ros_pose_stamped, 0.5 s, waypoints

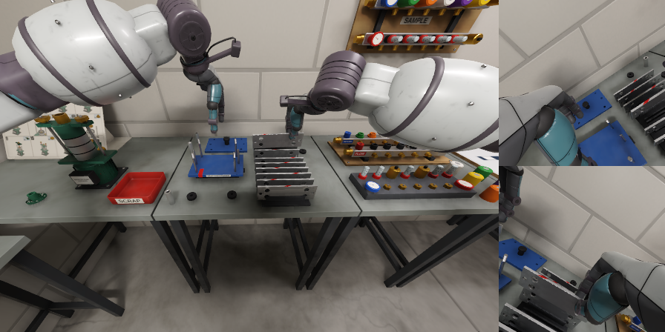R 788 -161 973, 24 0 -97, 97 0 24, 0, tips 22 49 152, 29 69 154, 6 69 154. L 783 91 1019, -11 0 -99, -99 1 11, 84, tips 22 -6 154, 30 -111 155, 6 -110 154. Base. Head -1 37. Camera 268 -2 1231, 79 -2 -61, -2 -100 0
right_pose: {position: {x: 0.7880, y: -0.1614, z: 0.9726}, orientation: {x: 0.702, y: 0.702, z: 0.085, w: 0.084}}
right_gripper: {position: 0.0000}
right_thumb: {thumb_x: 0.0216, thumb_y: 0.0488, thumb_z: 0.1524}
right_index: {index_x: 0.0293, index_y: 0.0688, index_z: 0.1541}
right_middle: {middle_x: 0.0064, middle_y: 0.0694, middle_z: 0.1541}
left_pose: {position: {x: 0.7830, y: 0.0915, z: 1.0187}, orientation: {x: 0.704, y: -0.709, z: -0.039, w: 0.039}}
left_gripper: {position: 0.0841}
left_thumb: {thumb_x: 0.0217, thumb_y: -0.0058, thumb_z: 0.1537}
left_index: {index_x: 0.0297, index_y: -0.1107, index_z: 0.1550}
left_middle: {middle_x: 0.0060, middle_y: -0.1100, middle_z: 0.1544}
base: {forward: 0.0000, left: 0.0000, turn_left: 0.000}
head: {pan: -0.025, tilt: 0.654}

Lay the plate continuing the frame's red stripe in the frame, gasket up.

right_pose: {position: {x: 0.7686, y: -0.0992, z: 0.9938}, orientation: {x: 0.659, y: 0.658, z: 0.258, w: 0.256}}
right_gripper: {position: 0.0003}
right_thumb: {thumb_x: 0.0228, thumb_y: 0.0603, thumb_z: 0.1485}
right_index: {index_x: 0.0297, index_y: 0.0611, index_z: 0.1512}
right_middle: {middle_x: 0.0065, middle_y: 0.0658, middle_z: 0.1526}
left_pose: {position: {x: 0.8105, y: 0.0409, z: 1.0490}, orientation: {x: 0.690, y: -0.693, z: -0.149, w: 0.144}}
left_gripper: {position: 0.0846}
left_thumb: {thumb_x: 0.0213, thumb_y: -0.0052, thumb_z: 0.1536}
left_index: {index_x: 0.0297, index_y: -0.1105, index_z: 0.1550}
left_middle: {middle_x: 0.0060, middle_y: -0.1104, middle_z: 0.1545}
base: {forward: 0.0000, left: 0.0001, turn_left: 0.000}
head: {pan: -0.026, tilt: 0.654}
